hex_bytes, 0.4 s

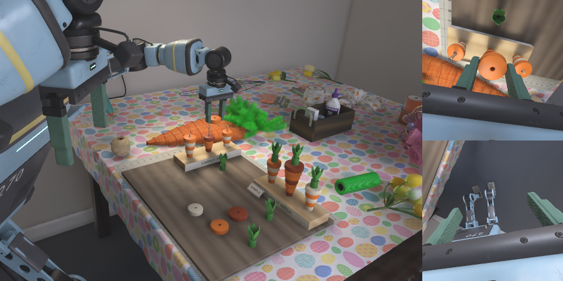R -174 249 479, 0 100 0, -12 0 -99, 110. L 38 513 1168, 0 100 -1, -83 -1 -56, 44. Base. Camera 704, 2 46 89, 100 -5 0

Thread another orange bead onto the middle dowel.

8008008008008008000006C67F7839800800800ADA800800800
